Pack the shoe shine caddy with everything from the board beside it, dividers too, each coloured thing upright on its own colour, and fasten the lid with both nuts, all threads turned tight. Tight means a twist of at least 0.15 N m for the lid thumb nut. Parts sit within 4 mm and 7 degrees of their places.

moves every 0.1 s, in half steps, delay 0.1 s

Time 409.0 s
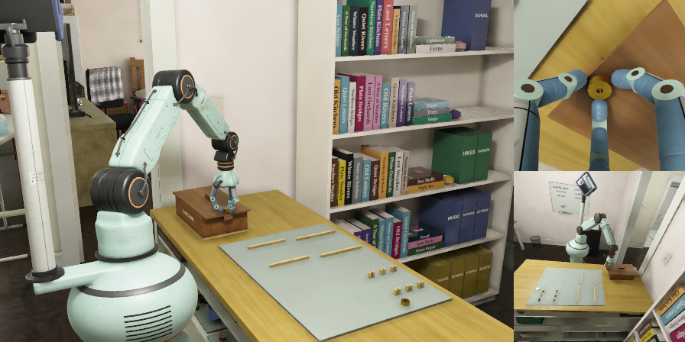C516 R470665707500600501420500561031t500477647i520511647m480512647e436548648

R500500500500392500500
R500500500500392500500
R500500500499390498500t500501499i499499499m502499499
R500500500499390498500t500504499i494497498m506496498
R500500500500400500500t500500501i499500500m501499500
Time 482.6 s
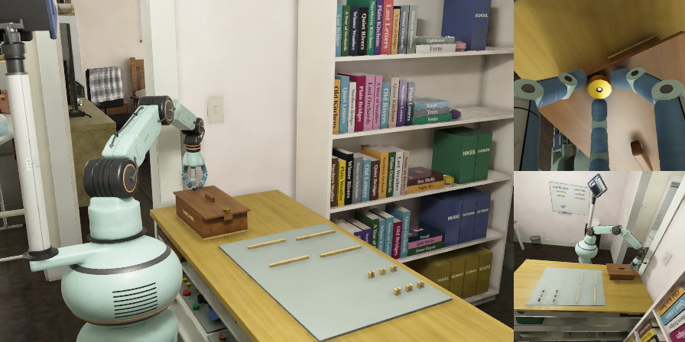C516 R434665776500600500598500480030t500476647i520511647m480511647e412574696

R500498500500390500500
R500500500500390500500
R500500500500390500500
R500500500500390500500m499500500
R500500500500390500500
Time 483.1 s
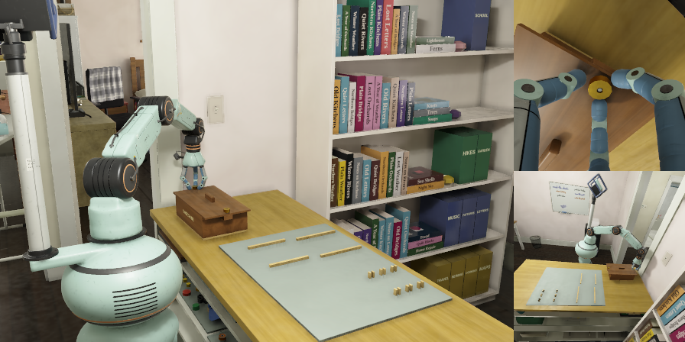C516 R434665776500600500575500567030t500476647i520511647m480511647e412574696

R500500500500392500500
R500500500500392500500
R500500500500392500500
R500500500500392500500
R500500500500392500500
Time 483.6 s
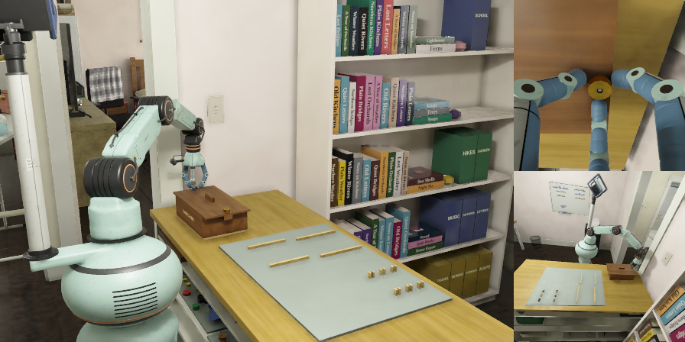C516 R434665776500600501483499598031t500476647i520511647m479511647e412574696

R500500500500392500500
R500500500500392500500
R500500500500392500500
R500500500500390500500
R500500500500390500500
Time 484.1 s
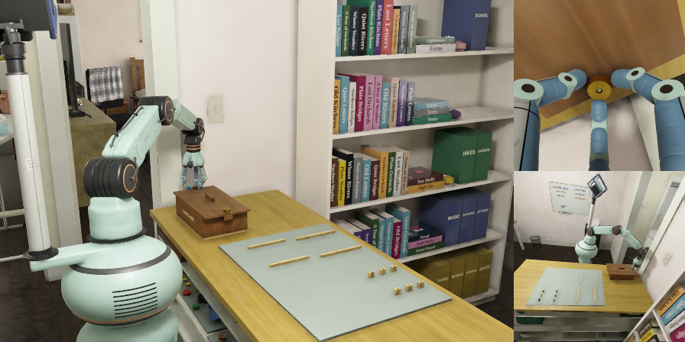C516 R434665776500600500404500527031t500476647i520511647m479511647e412574696

R500500500500390500500
R500500500500390500500
R500500500502392499500t500502499i498499499m501500499
R500500500502392499500t500505498i494497498m505497498
R500500500500400500500t500501500i499500500m501500500
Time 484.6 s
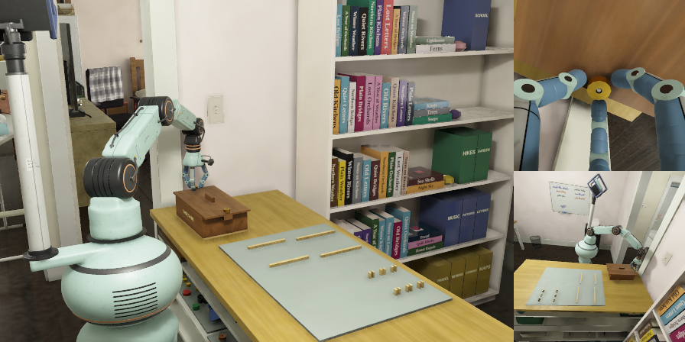C516 R434665776500600501420500440029t500477647i519511647m480511646e412574696

R500500500500436500500t500503499i496498499m504498499
R500500500500476500500t500499501i502501501m499501501
hold
hold
R500500500500506500500t500505500i496498500m503498500
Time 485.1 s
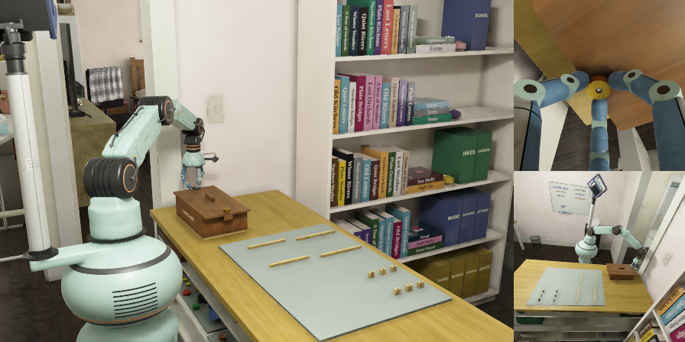C516 R434665776500600500449500414026t500478647i518510647m482511646e412574696

R500500500500516500500m504498500
R500500500500550500500t500505500
R500502500500588500500t500500499i499500500m501499501
R500502500500606500500t500504498i495498498m503497498
R500500500500610500500t500507497i490497496m507494496
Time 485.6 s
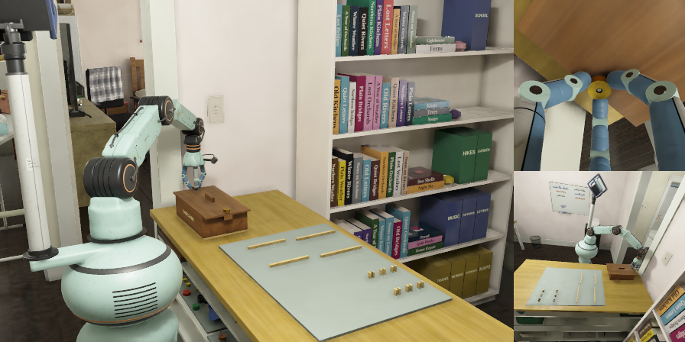C516 R434665776500600501416500446021t500481647i517508647m484510647e412574696

R498500501500610500500t500509496i486496493m510491493
R500500500500608500500t500506498i491498496m505492497
R500500500500608500500m504492497
R500498500500608500500t500506497i490499496m504491496
R500500500500496500500t500508497i488500496m505489496
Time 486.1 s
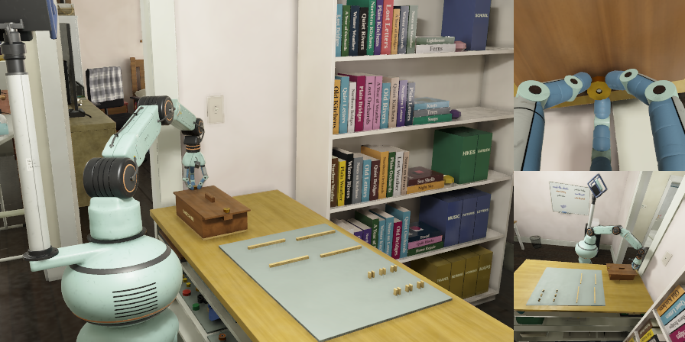C516 R434665776500600500415500552019t500482647i516505646m486513646e412574696

Ri488502496m504487496
Ri489502496m506488495
hold
hold
R501500502500498500500t500507497i492499496m508492495
R501500502500496500500t500503499i496500499m503495498
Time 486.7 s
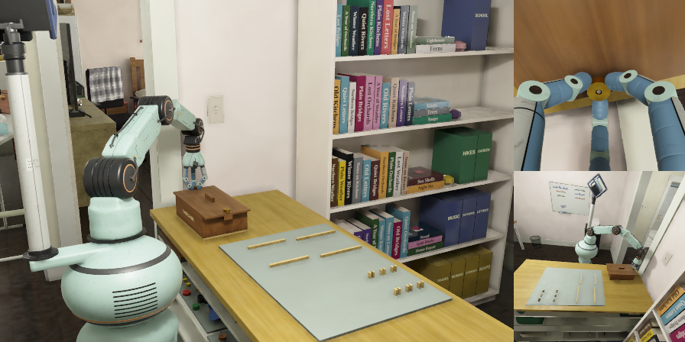C516 R434665775500600501405500532019t500482647i514507646m484510646e412574696

R501500502500494500500t500499500i501500500m499500500
R501500502500488500500t500497500i502501500m498501500
R501500502500458500500t500495500i504503500m496502500
R501500502500432500500t500495500i505504500m495502500
R500500500500450500500i505504500m497501500
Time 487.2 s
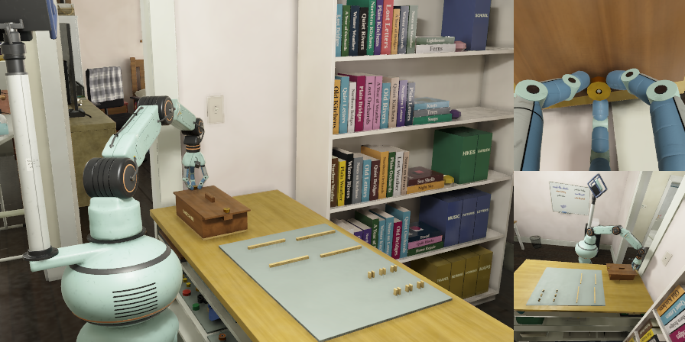C516 R434665776500600500400500510026t500478647i517509646m481512646e412574696

R500500500500482500500i503503500m499500500
Rm500499500
hold
Rt500506500i496498500m504497500
hold
Rt500506499m504497500
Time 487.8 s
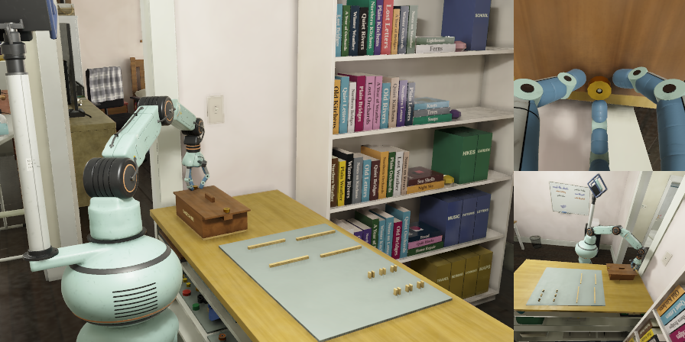C516 R434665776500600500400500495029t500478647i520511646m480511647e412574696

Rt500506500i496498500m504497500
Rt500506500i496498500m504497500
Rt500500499i496498500m502499500
Rt500505497i495497497m506497497
Rt500513493i485491491m516491490
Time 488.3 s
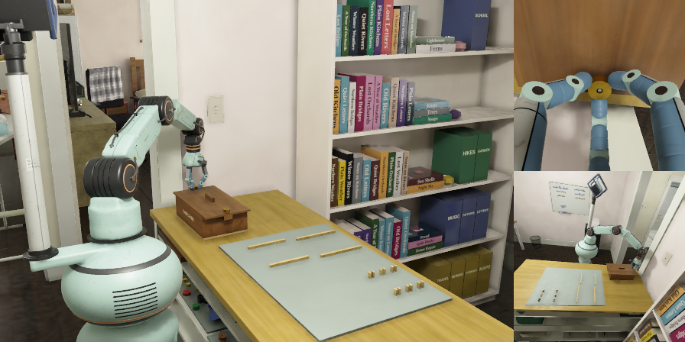C516 R434665776500600500400500495020t500482647i516509647m484509647e412574696

Rt500521489i477486484m525486483
Rt500522488i475486483m526485482
Rm525485483
Rm524485483
Ri477485484
R500498500500506500500
R500498500500514500500
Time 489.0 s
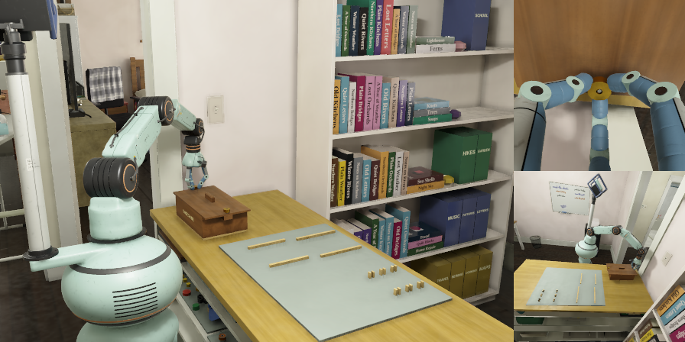C516 R434665776500600500400500497017t500484646i514509646m486509646e412574696

R500498500500516500500
R500498500500516500500
R499498498500516500500m522483484
R499498498500516500500
R499498498500516500500
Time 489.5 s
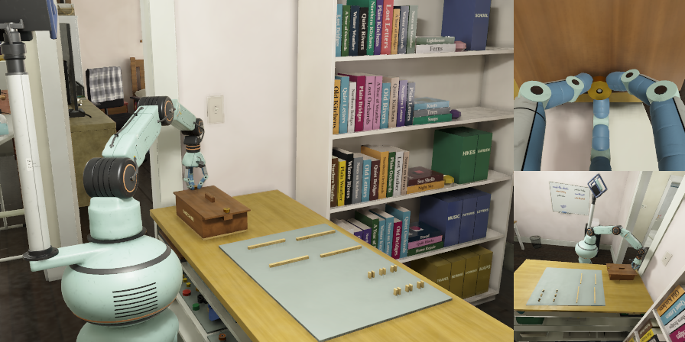C516 R434665776500600500401500512017t500484646i516507646m487510646e412574696

R499498498500518500500
R499498498500518500500i475488484m520481484
R499498498500516500500
R499498498501512502500m519479484
R499498498501508502500i474490483
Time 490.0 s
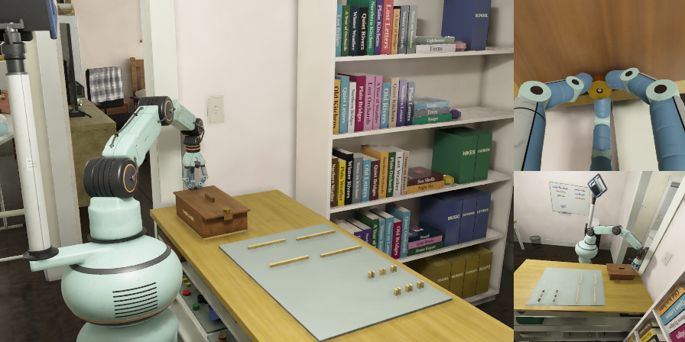C516 R434665776500600501403500525017t500484646i516506646m488511645e412574696

R499498498500506500500
R499498498500506500500m518478484
R499498498500508500500i473491484
R499498498500508500500m517477484
R499498498500506500500
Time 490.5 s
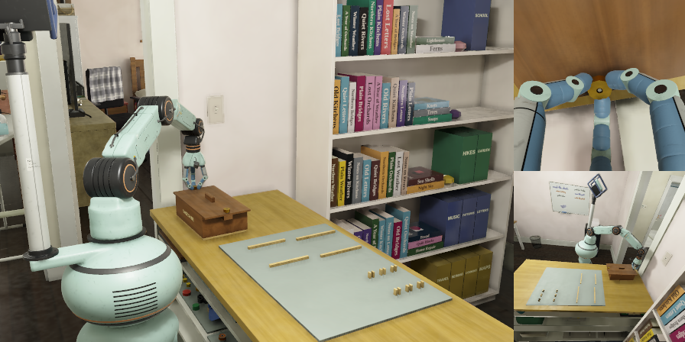C516 R434665776501600501405500531017t500484646i516507646m488510645e412574696

R499498498500506500500
R499498498500506500500
R500500500500500500500i473491484m517476484
hold
hold
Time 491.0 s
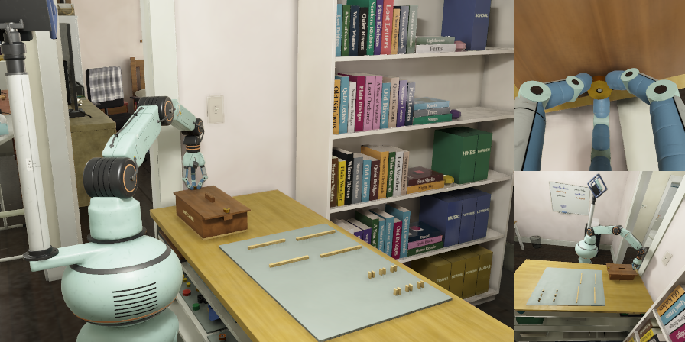C516 R434665776501600501405500532017t500484646i516507646m487510646e412574696

hold
Rt501522488i473492484m517476484
Rt501520490i476490486m518480485
Rt500509496i488497495m509491495
Rt500499500i501500500m500501500
Rt500498500i502501500m498501500
Rt500496500i503502500m495501500
Rt500494500i504504500m493501500
Rt500494499i504505500m492501500
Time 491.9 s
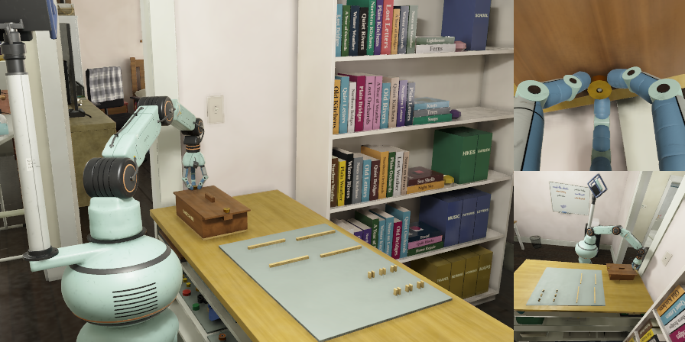C516 R434665776501600501405500532024t500480647i519508646m484512646e412574696

Rt500496500i502503501m495501501
Rt500499500m498500500
hold
Ri499501500
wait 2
R500476500
R499452498
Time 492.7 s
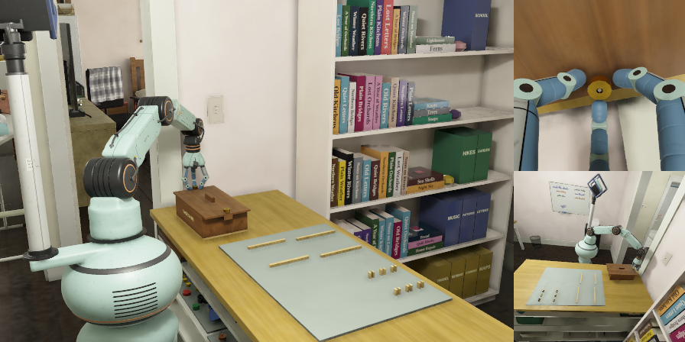C516 R434663776501600501405500532033t500476647i521513647m479512646e412573696

R497442497
R494442496
R483440492
R471440489
R459446481
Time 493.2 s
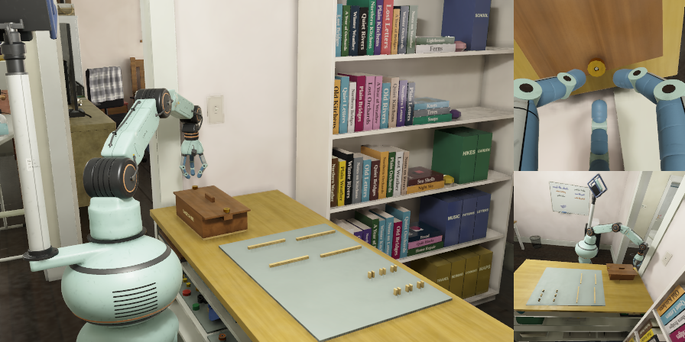C516 R431649775501600501405500532033t500476647i521513647m479512646e409563692

R450452476
R455458478
R467468484
R481482491
hold
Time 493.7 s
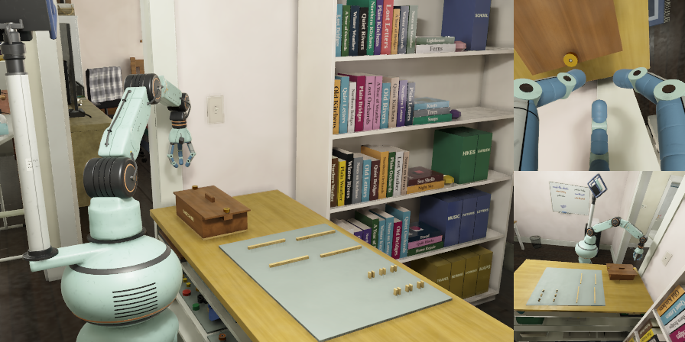C516 R421638770501600501405500532033t500476647i521513647m479512646e404553687

hold
hold
hold
hold
hold
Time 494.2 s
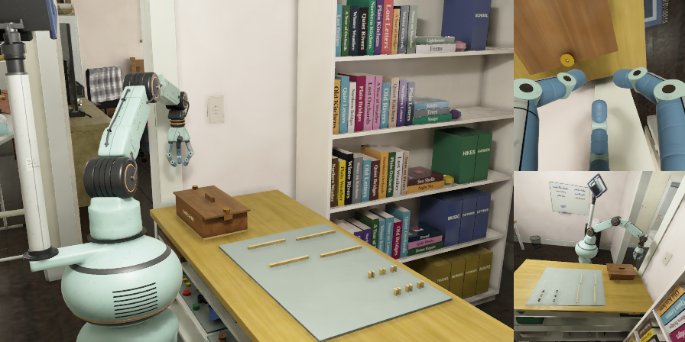C516 R420638769501600501405500532033t500476647i521513647m479512646e404553687

hold
hold
hold
hold
hold
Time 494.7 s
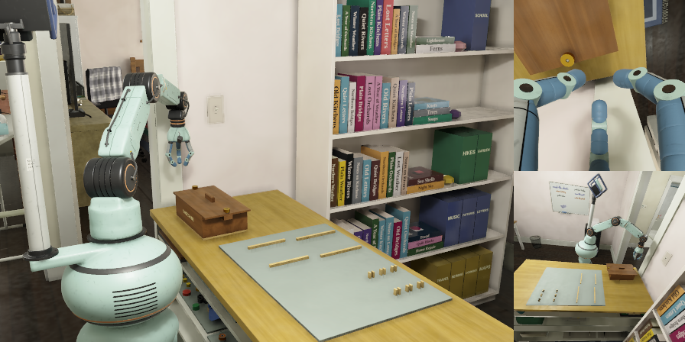C516 R420638769501600501405500532033t500476647i521513647m479512646e404553687

done
